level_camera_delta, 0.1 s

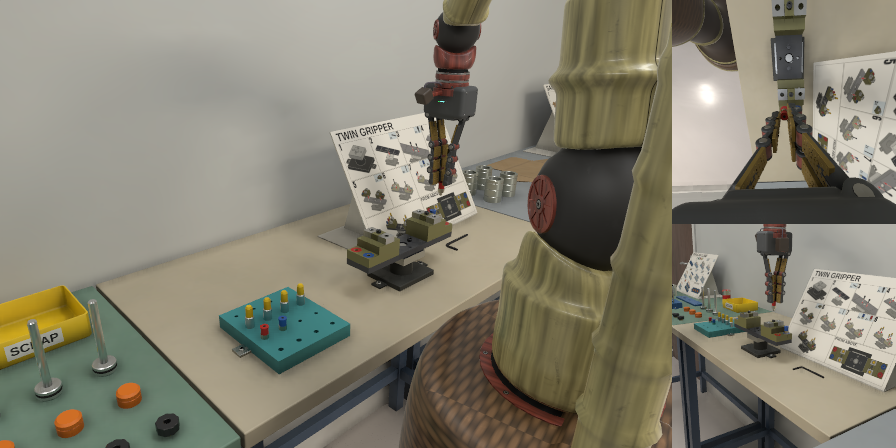R 221 301 1003, -1 100 0, -68 0 73, 11. Camera 504, 0 38 93, 100 -1 0

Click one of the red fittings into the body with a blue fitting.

R515530515501500499489
